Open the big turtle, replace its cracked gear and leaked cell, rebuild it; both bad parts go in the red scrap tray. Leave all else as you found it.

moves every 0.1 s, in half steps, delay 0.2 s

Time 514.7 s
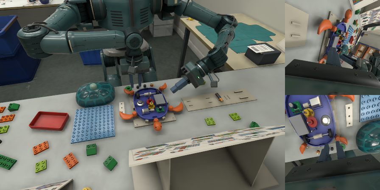C545 R490616376500600500402500482022e416557367 L524615372422558475445418483000e601580452

R551498443
R535516460
R521530477
R507536490
R502532496
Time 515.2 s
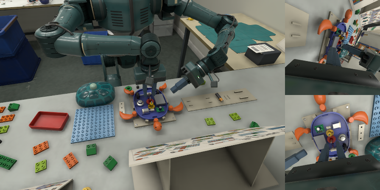C545 R501619363500600500402500482022e427558367 L524615372422558475445418483000e601580452

R500520500
hold
hold
R500500500500500500477
hold
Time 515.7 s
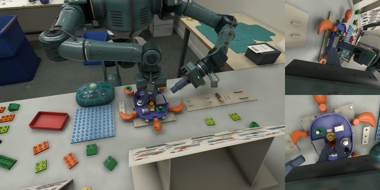C545 R501622363500600500402500482022e427560368 L524615372422558475445418483000e601580452

hold
hold
hold
hold
R500486500
R500470500
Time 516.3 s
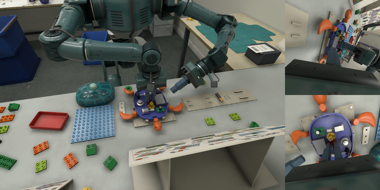C545 R501622363500600500402500482011e427560368 L524615372422558475445418483000e601580452

R500456500
R499452502
R503456511
R507466524
R519488549
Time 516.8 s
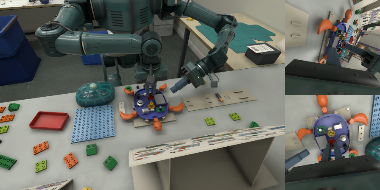C545 R502611365500600500402500482011e427555367 L524615372422558475445418483000e601580452

R528508570
R535520587
R539524596
R540526599
R537526595
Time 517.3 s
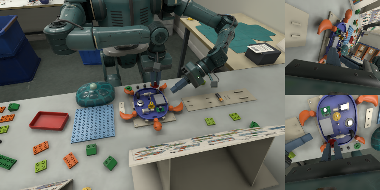C545 R509613383500600499402500482011e436556369 L524615372422558475445418483000e601580452

R528530574
R520538552
R511550526
R502554508501500498500
R500542500
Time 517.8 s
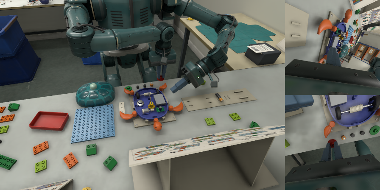C545 R516623400500600500402500482011e447561372 L524615372422558475445418483000e601580452

R501526498500500500515
R500512500500500500511
R500504500
hold
hold
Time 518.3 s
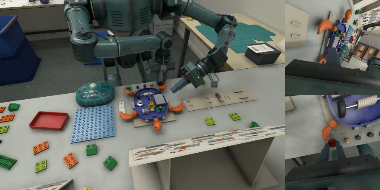C545 R516630400500600500402500482022e447565372 L524615372422558475445418483000e601580452

hold
R500490500
R500478500
R498460495
R494450486
R485458460
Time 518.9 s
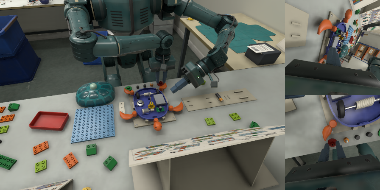C545 R516626400500600500402500482022e447562372 L524615372422557475445418483000e601580452

R479470434
R473478415
R470480404
R468484399
R468486399
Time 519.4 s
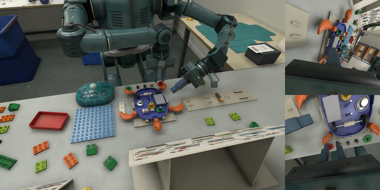C545 R511617385500600500402500482022e436557369 L524615372422557475445418483000e601580452

R471492405
R475500416
R481516442500498500500
R488530467
R496536486
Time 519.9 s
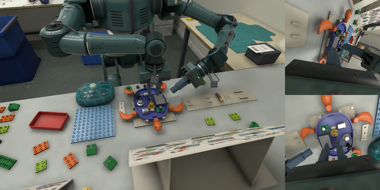C545 R503615360500600500402500482022e428557368 L524615372422558475445418483000e601580452

R500532496
R500520500
hold
hold
R500500500500500500477
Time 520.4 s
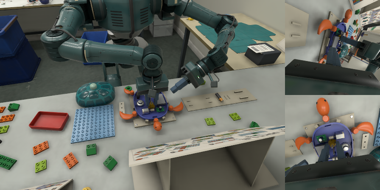C545 R502622357500600500402500481022e428560368 L524615372422558475445418483000e601580452

hold
hold
hold
hold
hold
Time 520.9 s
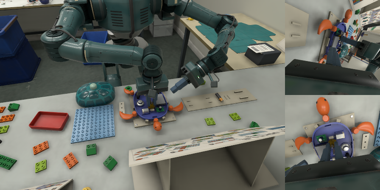C545 R502622357500600500402500481013e428560368 L524615372422558475445418483000e601580452

R502482501
R500464500
R500450500
R497448501
R488452498
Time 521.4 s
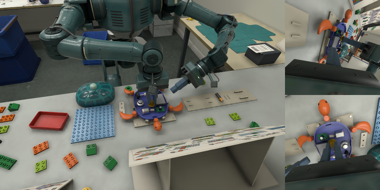C545 R502616357500600500402500481013e428557368 L524615372422557475445418483000e601580452

R473460495
R445480489
R420496484499502502500
R402506479e406496506
R395510480500502500500
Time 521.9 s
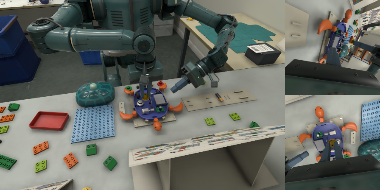C545 R491608355500600500402500482013e417553367 L524615372422557475445418483000e601580452

R391510478
R390510477
R390508477499502502500
R391508478
R389508479
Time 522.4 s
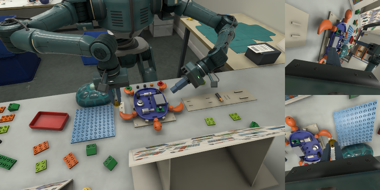C545 R463610350501600500401501483013e391554373 L524615372422557475445418483000e601580452

R389508479
R391508478500502500500
R391510478e435498549
R390510477
R391508478499502502500
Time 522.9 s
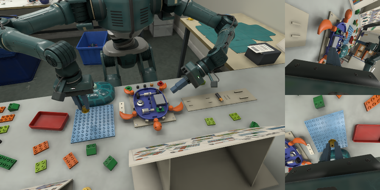C545 R433613344501600500401501484013e371556386 L524615372422557475445418483000e601580452

R395510480
R406512481
R434522487
R465532493
R486532497
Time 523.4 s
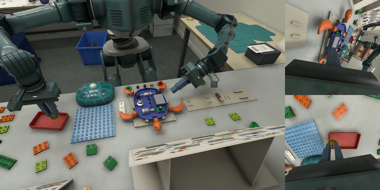C545 R409616340500600500401500485013e360556397 L524615372422557475445418483000e601580452

R498522499500502500500
R500510500
hold
hold
R503510506
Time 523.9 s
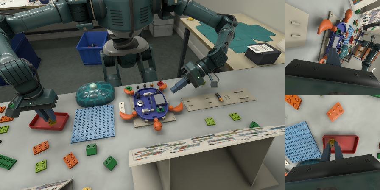C545 R407621339500600500401500486013e360558397 L524615372422557475445418483000e601580452

R503520511
R502524508
R501520503
R502516501
R500514500500500500515
R500510500500500500506
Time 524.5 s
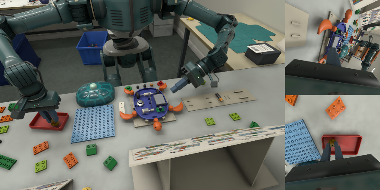C545 R407626341500600500401500486013e360559397 L524615372422558475445418483000e601580452

hold
hold
hold
hold
R500488500
R501474498500500500507
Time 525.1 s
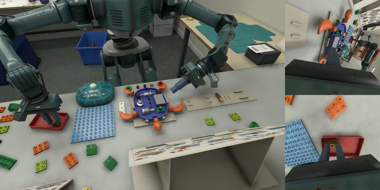C545 R407627341500600500401500486019e360559397 L524615372422557475445418483000e601580452

R509460491493502501500
R520454479485504499500
R542460456479506498500
R563474438476506498500e533492459
R576482425476506498500e546492448
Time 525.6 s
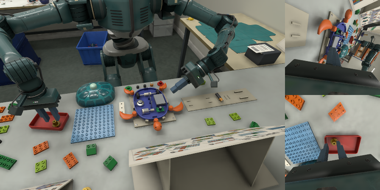C545 R410619338501600492401500488026e361557396 L524615372422557475445418483000e601580452

R583480422474506497500
R584480420472506496500
R582480419472508496500
R581482417471508498500
R576484414471508498500
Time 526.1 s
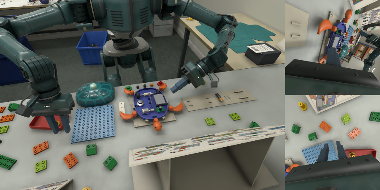C545 R431613317501595469400499493026e376557382 L524615372422558475445418483000e601580452

R567490409480504499500
R557496403490502497500
R543504403
R530512410
R518524433
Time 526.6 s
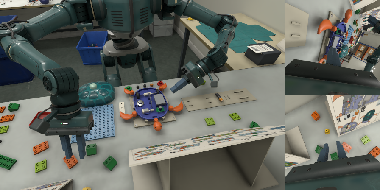C545 R449610293501589454400500498026e398558371 L524615372422558475445418483000e601580452

R509532457
R502526479
R499516493
R498510499
R500510500
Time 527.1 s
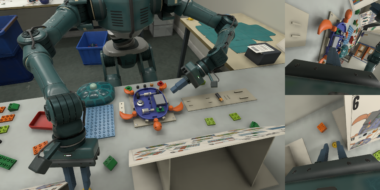C545 R452616280501588453400500498026e411561368 L524615372422558475445418483000e601580452

hold
R500504500
hold
hold
R497512501
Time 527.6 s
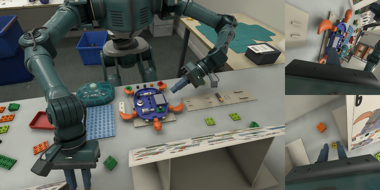C545 R452617280501588453400500498026e411562368 L524615372422557475445418483000e601580452

R496524503
R496530503
R497530501
R497530501
R499530502
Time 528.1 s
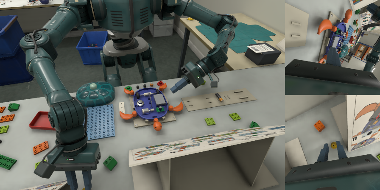C545 R452622280501588453400500498026e411564368 L524615372422558475445418483000e601580452

R500520500
R501510498
R500504500
hold
R500500500500500500473
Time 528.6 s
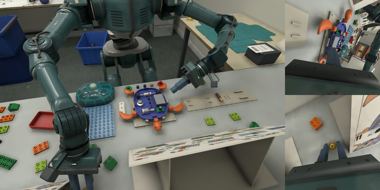C545 R451628280501588453400500498026e412567369 L524615372422558475445418483000e601580452

hold
hold
hold
hold
hold
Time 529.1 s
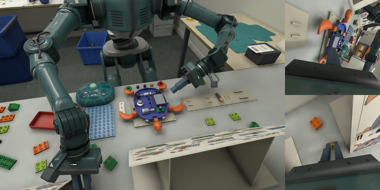C545 R452628280501588453400500498013e412567369 L524615372422558475445418483000e601580452

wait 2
R500490500
R499478502
R500458509
R500444521
R502448547500498500500
R506462574500494500500
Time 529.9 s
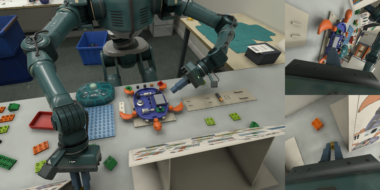C545 R452621282501588453400500498013e408563369 L524615372422557475445418483000e601580452

R512476593500492500500
R519480603502494501500
R534484605502494501500
R549486599502492501500
R563488593502492501500e506486497
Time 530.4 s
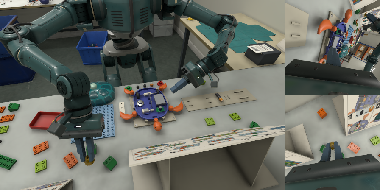C545 R455613304503588453400500493013e392558373 L524615372422557475445418483000e601580452

R572490586502494501500e526486489
R578490583500494500500
R579492581500494500500
R579492581500492500500
R579490581502492501500
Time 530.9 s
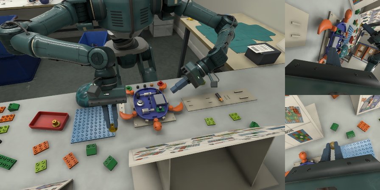C545 R473610327506588453401500487013e399556370 L524615372422557475445418483000e601580452

R579490581
R577492580501496498500
R574494574
R565498565500498500500
R547510543
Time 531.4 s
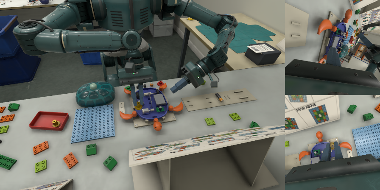C545 R494607348509588454402500482013e417555367 L524615372422558475445418483000e601580452

R524522522
R507524508
R501518503
R500510500
R500504500
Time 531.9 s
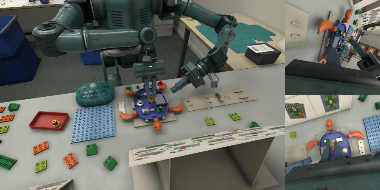C545 R502611356508588454402500482013e424557367 L524615372422558475445418483000e601580452

hold
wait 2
R500502500
R503504499
R503508499
R503510499
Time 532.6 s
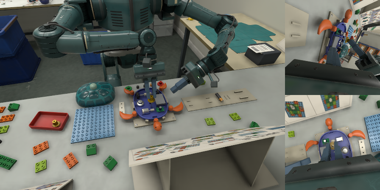C545 R502612357508588454402500482013e425557367 L524615372422558475445418483000e601580452

R500512500
R500512500
R500512500
R500510500
R500510500
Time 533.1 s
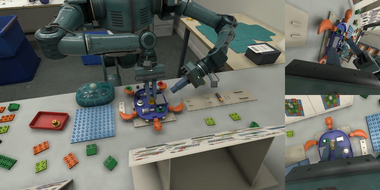C545 R503615356508588454402500481013e425559367 L524615372422558475445418483000e601580452

R500512500
R500512500
R500510500
R500510500
R500512500
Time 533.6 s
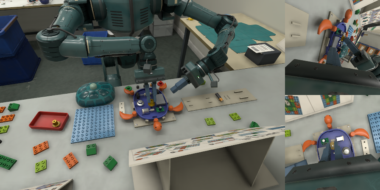C545 R503618356508588454402500481013e425560367 L524615372422558475445418483000e601580452

R500512500
R500510500
R500510500
R500512500
R500510500500500500514
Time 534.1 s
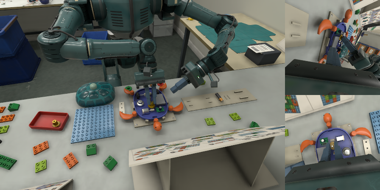C545 R502621356508588454402500481013e425562368 L524615372422558475445418483000e601580452

R500504500500500500507
hold
hold
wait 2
R500490500 L486504513500492500500
R500478500 L472510526500486500500
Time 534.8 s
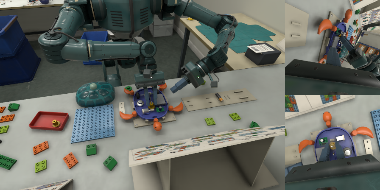C545 R502622356508588454402500482020e425562368 L524615372422558475445418483000e601580452

R500468500 L465514531500484500500
R502462501502500501526 L467514528500484500500
R504464505506500501500 L474516518
R510474510512500502500 L484518509500496500500
R515488515523500503500 L492514502
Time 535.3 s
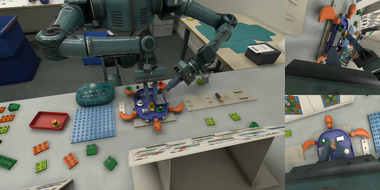C545 R503615357508589454402500481028e425558367 L516618378426557466448418476000e602580457

R517500518531500505500
R520506522535500507500
R521510525537500506500
R521510525537498506500
R517512523536498506500
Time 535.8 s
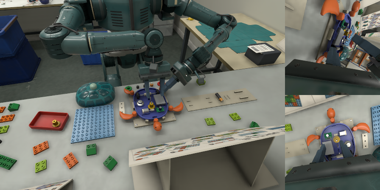C545 R507613361504597478402500482046e431559368 L515620378426557465448418476000e602581457

R514520517525500504500
R510526510512500502500
R506524506
R502516501
R500512500500502500500
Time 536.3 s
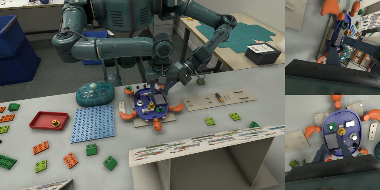C545 R511618366500600500402500481046e436563369 L515620378426557465448418476000e602581457

R500510500
R500506500
hold
hold
R501508498 L498510499
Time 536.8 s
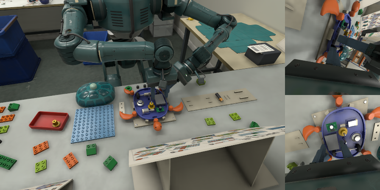C545 R511621366500600500402500482046e436564369 L515620378426557465448418476000e602581457

R501514498 L496516498
R501516498 L496514498
R500510500
hold
hold
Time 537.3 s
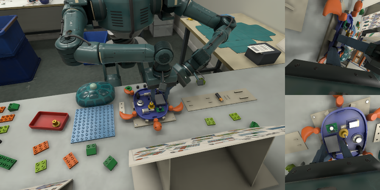C545 R511623365500600500402500482046e437566369 L515622378426557465448418476000e601582456

R500500500500500500460
R500500500500500500460
R500500500500500500460
R500500500500500500490
R500500500500500500490
R500500500500500500490
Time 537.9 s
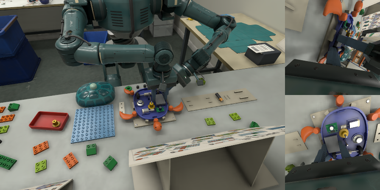C545 R511624366500600500402500482038e437566369 L515622378426557465448418476000e601582456

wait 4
L500502500
L498504499
L498508499
L496508498
L500500500
hold
hold
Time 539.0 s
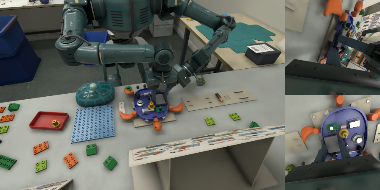C545 R511624366500600500402500482038e437566369 L514623378426557465448418476000e601582456

hold
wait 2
L498492499
L496486498
L496490498
L495496497
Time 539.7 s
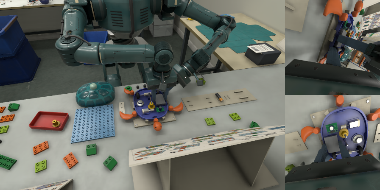C545 R511624366500600500402500482038e437566369 L514622378426557465448418476000e601582456

L496502498
L498506499
L500508500
L498508499
hold
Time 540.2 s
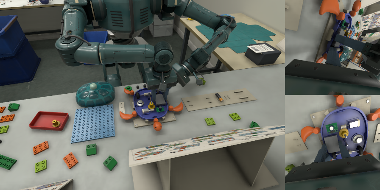C545 R511624366500600500402500482038e437566369 L513621378426557465448418476000e601582455

hold
R500494500
R500488500
R500482500
R498484499
R498490499
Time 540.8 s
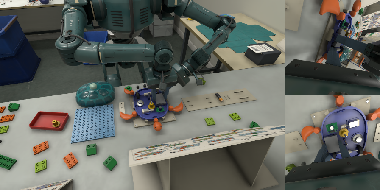C545 R511622366500600500402500482038e437565369 L513621378426557465448418476000e601582455

hold
R501500498
hold
R501498498 L500506500
R500494500 L505496503
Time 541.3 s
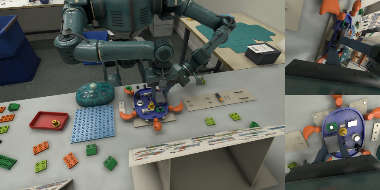C545 R511620366500600500402500482038e437564369 L513621378426557465448418476000e601582455

R498488499 L516484504
R497472494 L530466503
R491462484 L538458500500500500530
R477472463 L536464497505498496500
R464488440 L531478494508496489500
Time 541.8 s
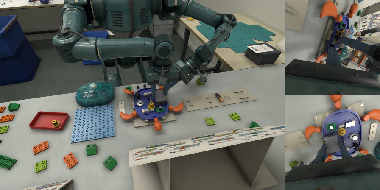C545 R510615364500600500402500482038e436561369 L519616378426557465448418476002e603579459

R455498423 L526488494515492481500
R451504414 L525494495519490474500
R448510411 L523496494520488472500
R446516410 L522496493520488472500
R448520411 L524496493521488473500
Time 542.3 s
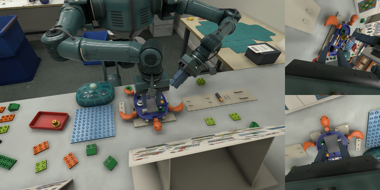C545 R498614344500600500402500482038e428560368 L526612377441574469437433462030e603573454

R451524417 L525496495522488471500
R464530435 L525494495521488470500e489470458
R475538457 L525492495520490472500
R488548480 L525494495520490472500
R497554494 L524494497520488472500
